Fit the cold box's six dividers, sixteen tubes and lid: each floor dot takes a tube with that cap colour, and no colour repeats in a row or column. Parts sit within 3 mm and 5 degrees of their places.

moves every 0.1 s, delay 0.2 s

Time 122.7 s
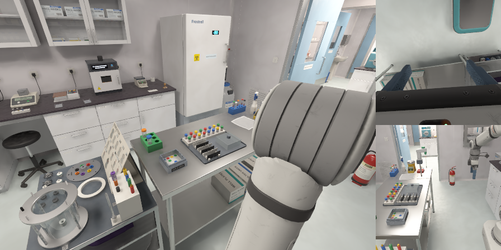C529 R587620353500600500411500455110e526528292 E472529

hold
B500500498
B501500494
B502500486
B503500476
B503500466
R501500499 B505500456
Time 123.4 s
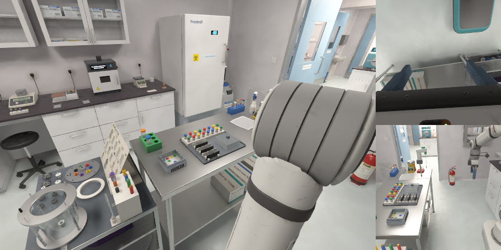C529 R587620353500600500411500455110e526528292 E472529

B505500447
B507500438
R500500500 B507500430
B508500421
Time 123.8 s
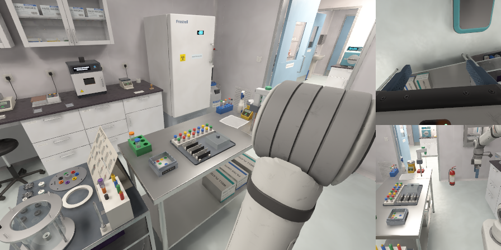C529 R588620353500600500411500455110e526528291 E472529

B508500412
R501500500 B509500404
B509499398
R501500500 B510499391
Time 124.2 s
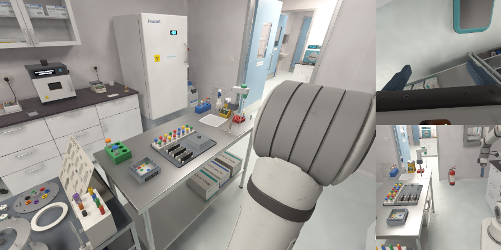C529 R588620353500600500411500455110e526528292 E472529

B510499387
R500500498500501500500 B512498382
B513498380
B511500378
